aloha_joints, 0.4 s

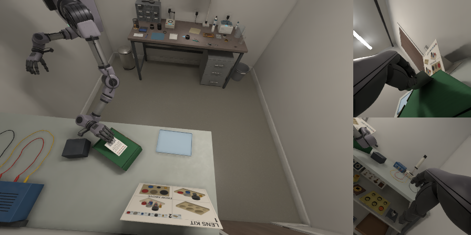R joints -20 24 125 69 -50 -49, 392 -187 174, 32 39 -87, 55 67 50, 92, tips 15 -7 124, 25 100 126, 5 100 125, -16 100 122, -39 98 105. L joints 0 23 59 -63 -93 117, 299 649 135, -24 77 -59, 13 -57 -81, 0, tips 15 -42 124, 21 -53 125, 5 -53 125, -11 -49 121, -29 -50 110. Torso joints 739. Base. Camera 233 1112 938, -40 -33 -86, -72 69 7
[-0.005, 0.396, 1.024, -1.108, -1.620, 2.041, 0.00, 0.015, -0.042, 0.124, 0.021, -0.053, 0.125, 0.005, -0.053, 0.125, -0.011, -0.049, 0.121, -0.029, -0.050, 0.110, -0.342, 0.421, 2.178, 1.200, -0.879, -0.860, 0.96, 0.015, -0.007, 0.124, 0.025, 0.100, 0.126, 0.005, 0.100, 0.125, -0.016, 0.100, 0.122, -0.039, 0.098, 0.105, 0.739, 0.000, 0.000, 0.000]

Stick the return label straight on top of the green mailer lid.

[0.037, 0.350, 0.918, -1.150, -1.602, 2.109, 0.00, 0.016, -0.048, 0.122, 0.021, -0.048, 0.122, 0.005, -0.051, 0.124, -0.011, -0.049, 0.121, -0.029, -0.051, 0.110, -0.342, 0.421, 2.178, 1.202, -0.879, -0.861, 0.96, 0.015, -0.007, 0.124, 0.026, 0.100, 0.126, 0.005, 0.101, 0.125, -0.016, 0.100, 0.122, -0.039, 0.099, 0.105, 0.739, 0.000, 0.000, 0.000]
